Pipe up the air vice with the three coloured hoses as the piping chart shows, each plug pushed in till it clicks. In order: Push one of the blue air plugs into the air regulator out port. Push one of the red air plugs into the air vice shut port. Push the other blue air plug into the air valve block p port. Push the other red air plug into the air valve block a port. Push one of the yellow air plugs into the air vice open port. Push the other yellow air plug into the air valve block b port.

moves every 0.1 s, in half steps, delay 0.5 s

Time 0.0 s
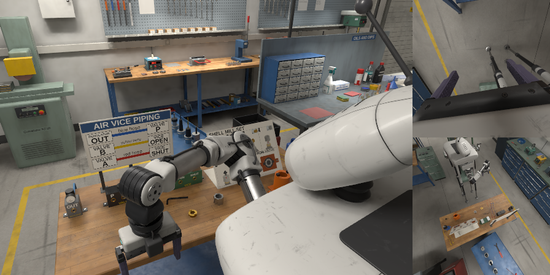C527 R468636353500600500587500550110e521598423

hold
B503500499
B511501498
B522502496
B533502495
B543503493
B552503491
B558504490
B563504489
B566504488
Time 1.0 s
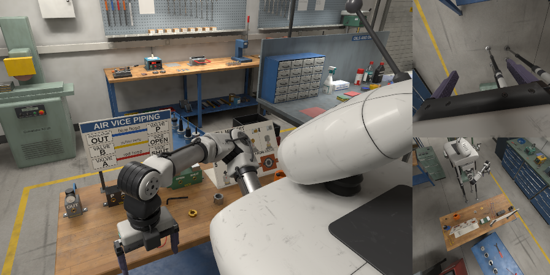C527 R464636361500600500587500549110e518598430

B567504488
B566504489
B564504489
B560504489
B553503490
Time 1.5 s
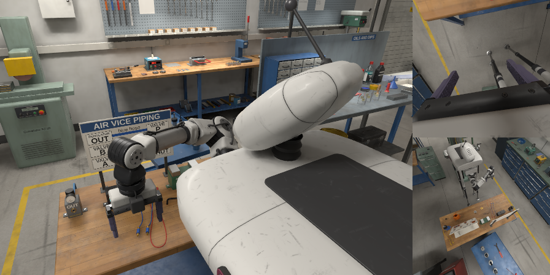C527 R449636392500600500589500546110e506598459

B545503492
B536502494
B526502496
B515501498
hold
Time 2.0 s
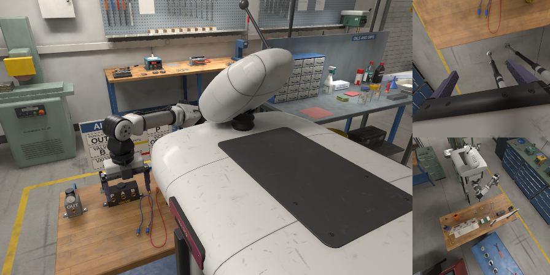C527 R434637427500600500591500542110e494598489

hold
hold
hold
hold
hold
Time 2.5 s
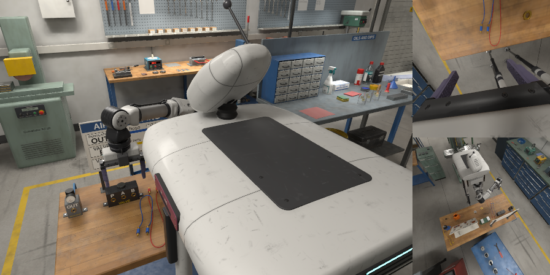C527 R430637437500600500591500541110e490598500

hold
R498516507501480501490
R496532514504458502479
R496546520504440502500
R495552521504432504469e492566524
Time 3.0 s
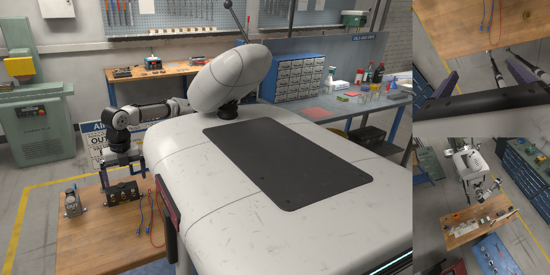C527 R430636436500600500591500541110e490598500

R495554521504428504500e510544517
R496554522504428504470e521534514
R495554521503426506500e531528513
R495554521503426506489e528542515
R495554521501428507500e523562517
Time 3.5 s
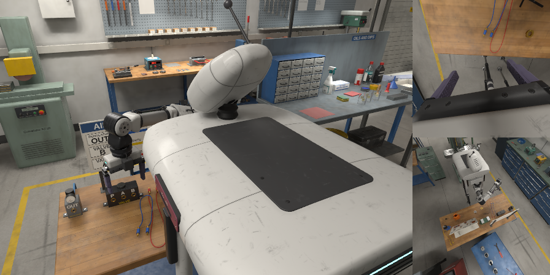C527 R429645440498600502568500573099e488610504

R493554520501428507489
R495554521501426507500
R495554521500426506490
R495554518498428507500
R495554518497428506495
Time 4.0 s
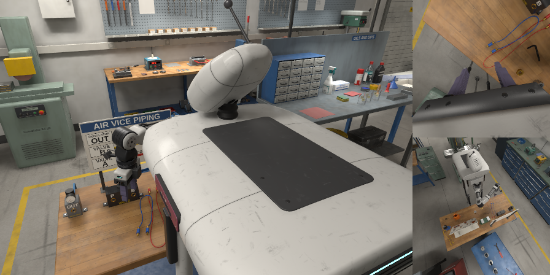C527 R428660446491600500507500600059e494621509

R498552518497426506500e527560497
R498550518497426506500
R498550518496428504500
R499550520496428501500
R499552520497426503500
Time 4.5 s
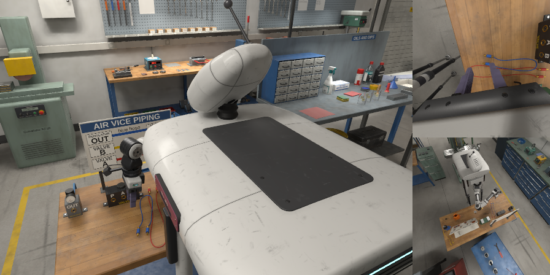C527 R426675451488599491443500582033e500643511

R499552520494428503500
R499554517494438503500
R501556516496448501500
R501552510499464499500e500516497
R501542504500482500500
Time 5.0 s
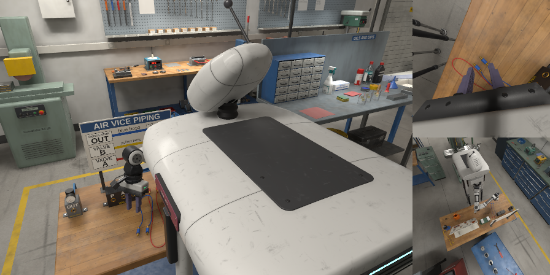C527 R425688456495598480404500528033e504657509

R500524503
R500508500500498500500
hold
hold
hold
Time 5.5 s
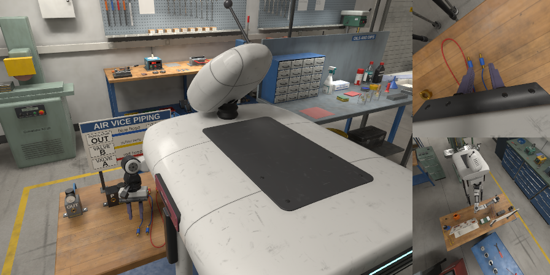C527 R425702460503597476401500487033e505664507

R500514500
R500530497501502501500
R500538497
R500536497
R501528499
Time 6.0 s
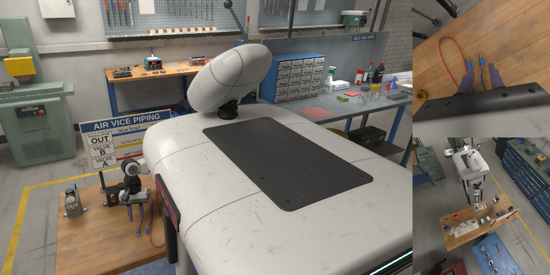C527 R425703460504597476401500486033e505665507

R500518500
hold
hold
R500500500
hold
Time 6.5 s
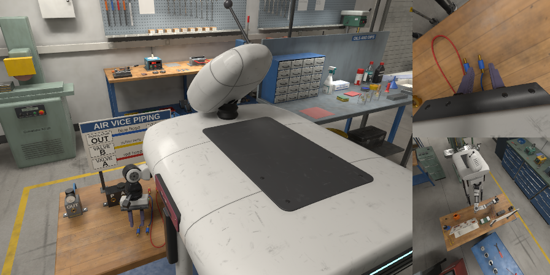C527 R426712459503597477401500487033e506669505

hold
R500510500500502500500
R500520500
R500524500
R501522499499502499500
R500518500
R500514500
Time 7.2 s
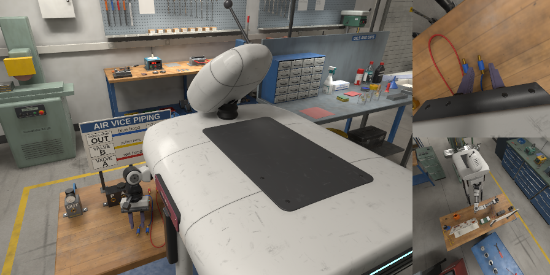C527 R425713459503597477401500488033e507670505

R500508500
hold
hold
hold
hold
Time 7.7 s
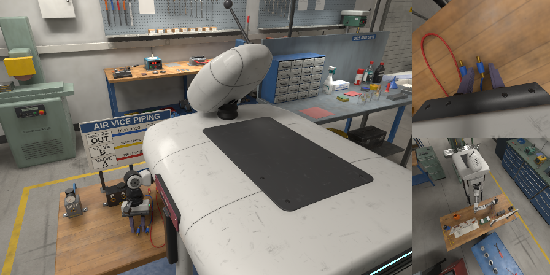C527 R425718459503597476401500489033e507672504

R500504500500500500467
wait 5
R499504499
hold
hold
hold
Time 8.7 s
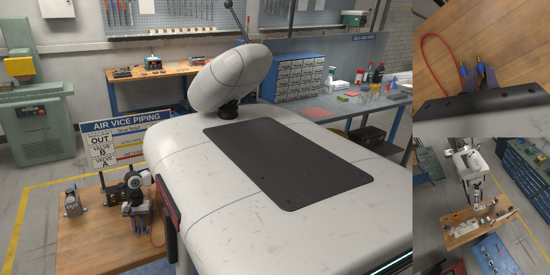C527 R426718459502597476401500489013e508672504

R492478500499508501500
R482452501499518501500e485480508
R466446501500534500500e474476510
R452454503500550500500
R442468504500562500500
R437480505500568500500
R435488505499570501500
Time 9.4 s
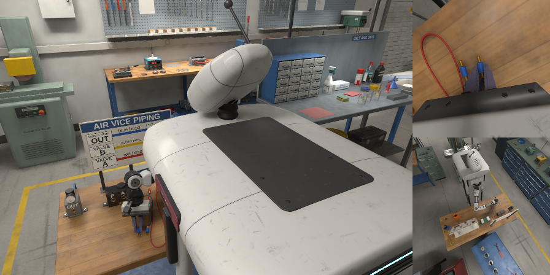C527 R425715459501597475400500494013e506671505

R434492508499570501500e462498497
R436494510500570500500
R437496508501570501500
R436498507501570501500
R437500508500570500500
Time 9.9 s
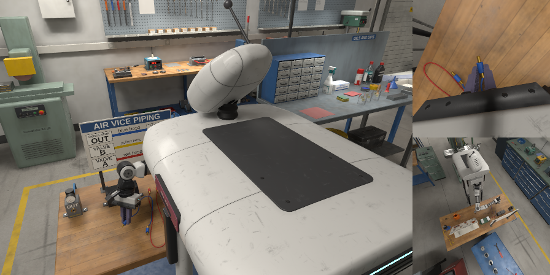C527 R410706460490597478410500544013e497670505

R437500508500570500500e444496489
R439500510500570500500e443494487
R439500510501570501500e443494484
R439500510501570501500e437496479
R437498511500570500500e435494476
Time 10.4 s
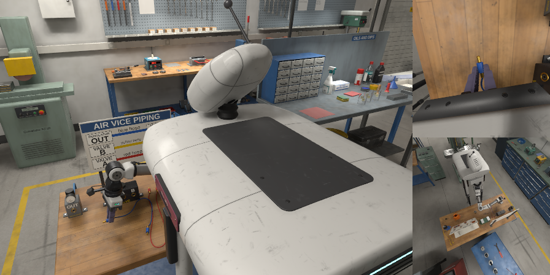C527 R393705462478597489455500589013e484670503

R439498513500570500500e435492473
R438498515501570501500e435490470
R438498515501570501500e434490466
R440498517501568501500e434488463
R441500518501566501500e437486460
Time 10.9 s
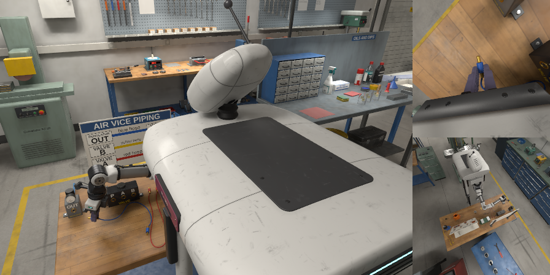C527 R377705464477597504518500598013e468668498

R448506517501558501500e447488462
R458514514501546501500
R473522509499530501500
R486526505499518501500
R494520503
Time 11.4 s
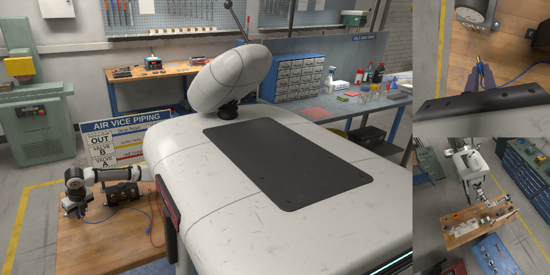C527 R360704468484597518574500568013e450665488

hold
hold
hold
hold
R502500509
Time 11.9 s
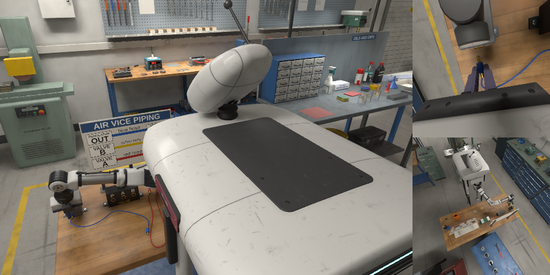C527 R352709471490597522591500541013e443665481

R502500517501500499500
R501502518
R498502515
R496502514
R495502513
R494502511
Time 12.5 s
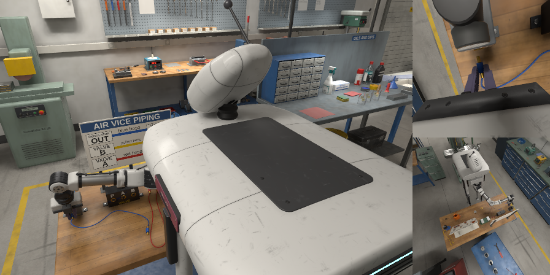C527 R352710473490597522591500541013e444665482

R494500514
hold
hold
hold
R494500511
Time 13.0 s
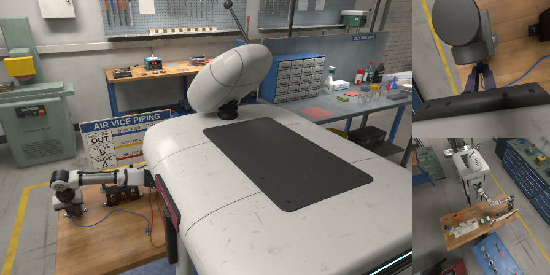C527 R351710476491597522591500541013e444665482

R492500518
R490500522
R489500526
hold
hold
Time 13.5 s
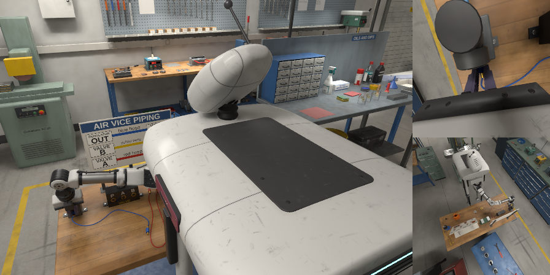C527 R351710477491597522591499541013e443665482

hold
R497500508
R501500499504500504514e507498507
R503500497
hold
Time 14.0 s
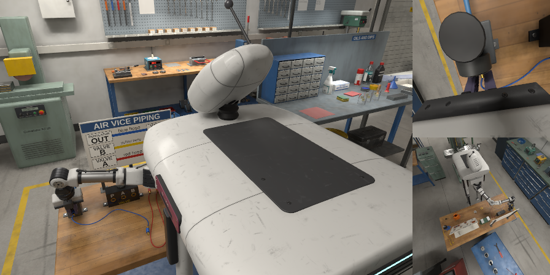C527 R350710478492598521591499541013e443664481

hold
hold
hold
hold
hold
hold
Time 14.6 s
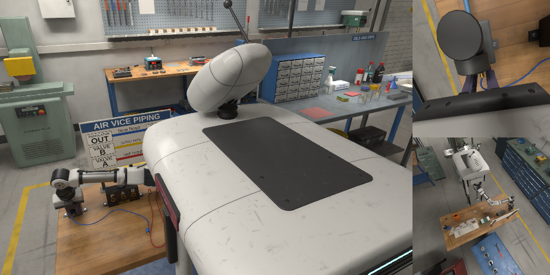C527 R350710478490597522591500541027e444664482

R507472493
R520448490499500499503
R544442492496500498500
R567454499496502498500e545494540
R589466514493504498500e569474561
R603476528492504497503e591454574
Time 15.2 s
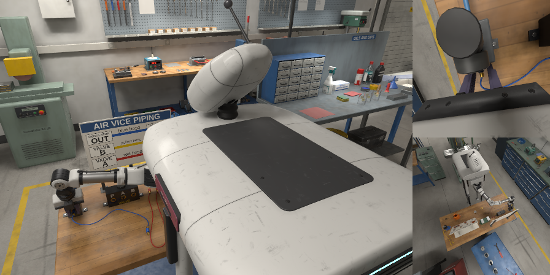C527 R351708478490597522591500541027e444663483

R610478546493504495500e600440571
R605476559493506495500e601454557
R599472567493506495500e602454547
R596474570492506497500e599458537
R596478573493508495503e602474529
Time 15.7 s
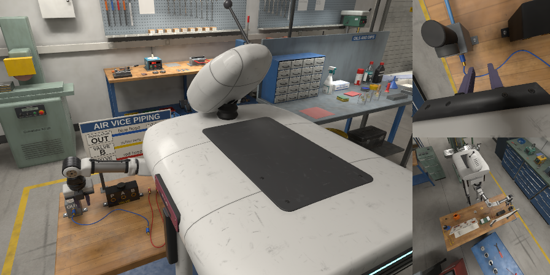C527 R370697480491598518592501539031e459658496

R595484575494508497500e598496519
R591494579494508497500e594504512
R588506582494508497500e589508506
R582520582494508497500e581516500
R575532580494508497500e572516496
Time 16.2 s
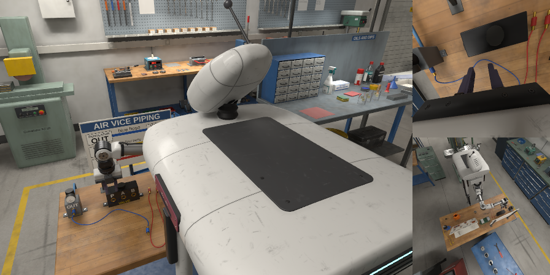C527 R396690497495599513594500534034e485647508

R559544568496506498500
R543552553497504500500
R524548529
R511538512499502499500
R503522503
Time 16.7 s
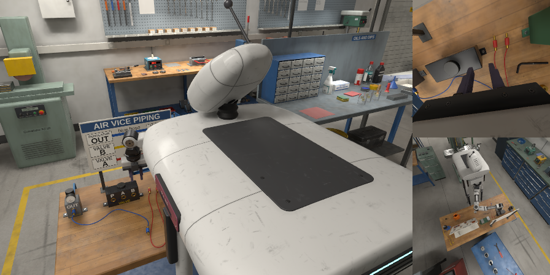C527 R419693519498600508596500528034e508650510

hold
hold
hold
hold
R500516500
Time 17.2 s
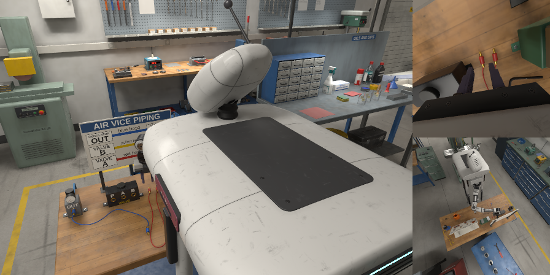C527 R425704526498600506597500525034e514656509

R501532499
R503540497
R503538497e507514496
R503528497
R501516499
R500508500
hold
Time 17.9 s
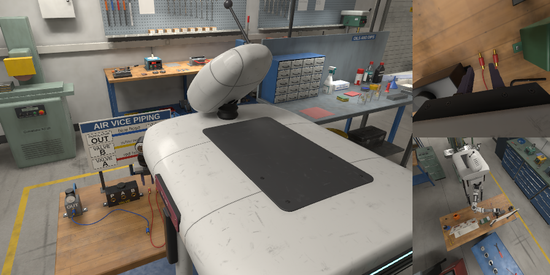C527 R425708526499600506597500525034e514659508

hold
hold
hold
R500518500
R501534499
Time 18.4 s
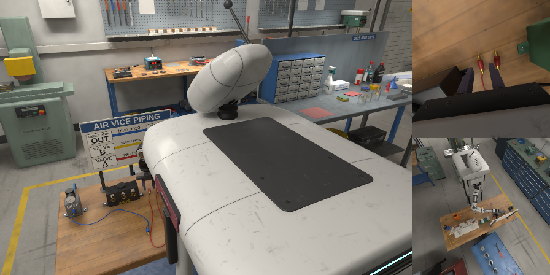C527 R426713526498600507597500525034e515660508

R501532499
R500518500
hold
hold
hold
R500504500500500500467
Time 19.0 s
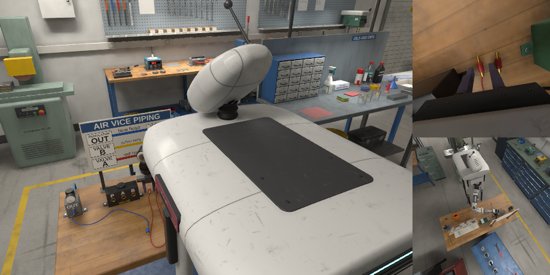C527 R426719526499600506597500525034e515663507

hold
hold
hold
hold
hold
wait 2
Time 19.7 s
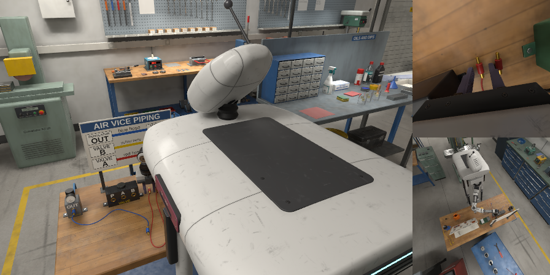C527 R426719526498600506597500525034e515663507

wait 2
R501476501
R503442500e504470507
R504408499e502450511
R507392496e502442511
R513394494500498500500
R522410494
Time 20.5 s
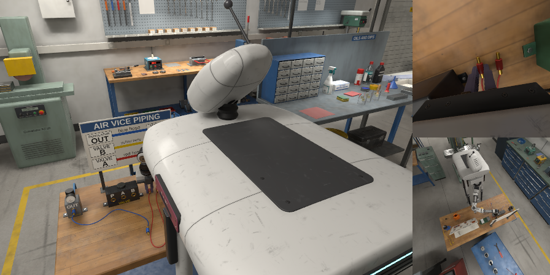C527 R426719526498600506597500525013e515663507

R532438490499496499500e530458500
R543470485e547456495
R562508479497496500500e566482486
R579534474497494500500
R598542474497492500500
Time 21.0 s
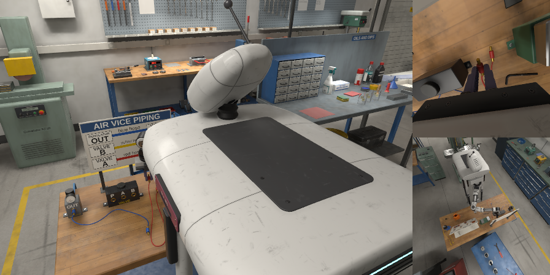C527 R428694525498600507597500526013e518650509

R610538476497490500500
R617534486497490497500e606520444
R619530500497492497500e602512437
R615528525499492499500e592508435
R604526546503492500500
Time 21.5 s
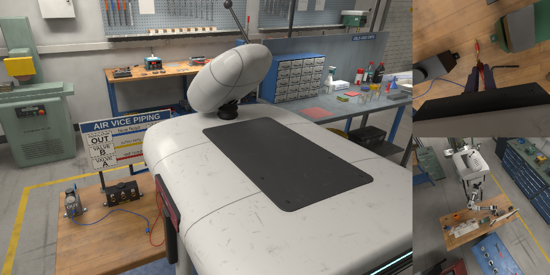C527 R444692520498600506595500530013e536648504

R582530558503494500500
R560534557503496500500
R536536540503496500500
R517532519
R505520509
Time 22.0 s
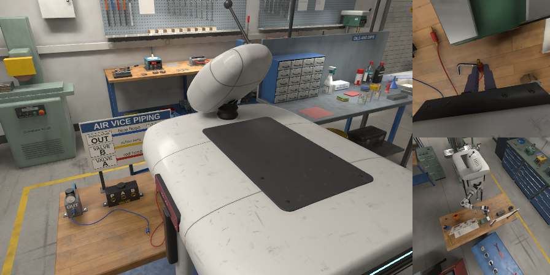C527 R475701521498600505592500538013e562653488

hold
R500500500
hold
hold
hold
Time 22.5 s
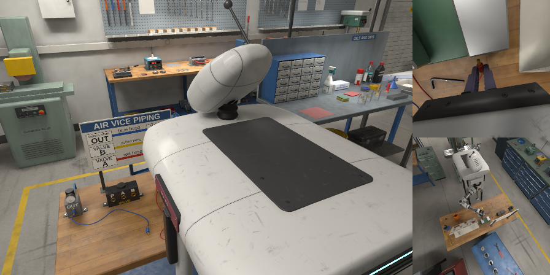C527 R486709531497600506591500541013e566657484

R500502503494500497500
R498502507487500495500
R497502508485500492500e478484526
R498502507486502494500
R498502504490502495500
R500502503493500498500
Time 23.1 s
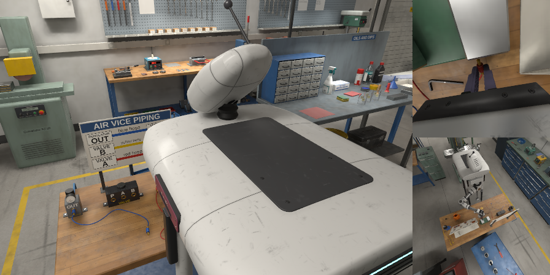C527 R486710532498600505591500541013e566657485

hold
R500500500499500499500
hold
hold
hold
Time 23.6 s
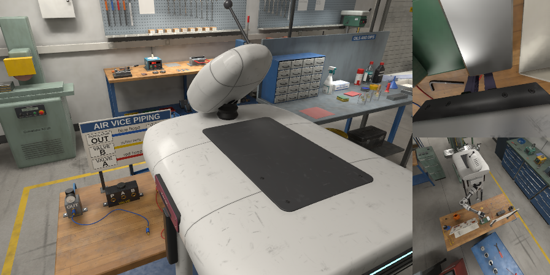C527 R486710533502600494591500541013e561655489

R501500504
R504500507
R502500509
R500502506
R497502506
R497504508
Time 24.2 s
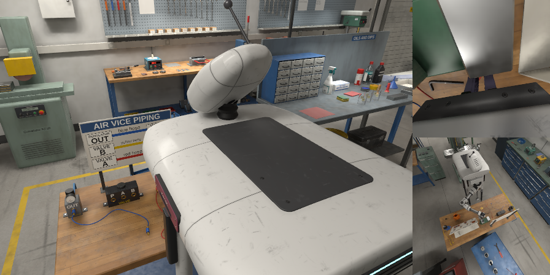C527 R486710533503600494591500541013e560654490

R495502513
R494500517
R494500517
hold
hold
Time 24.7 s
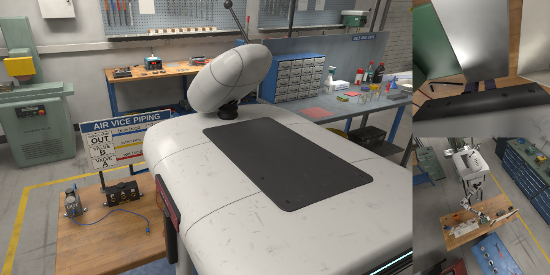C527 R486711535503600493591500541013e559655490

R498500504
R502500496
R502502496
R502504496
R500504503
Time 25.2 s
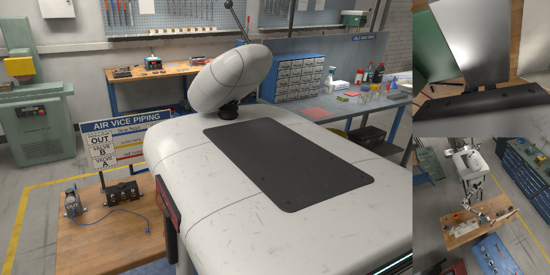C527 R486711536504600491591500541013e558655491

R497502508
R494502514
R492502515
hold
hold
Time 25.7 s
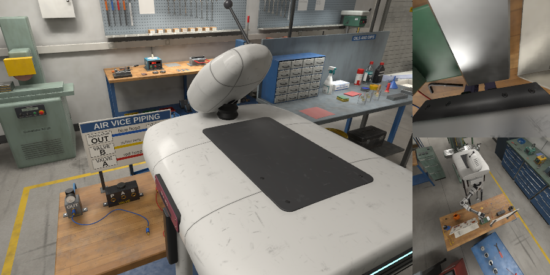C527 R486711535503600494591500541013e559655490

hold
hold
R500500503
R503500494
R503494492e510492493
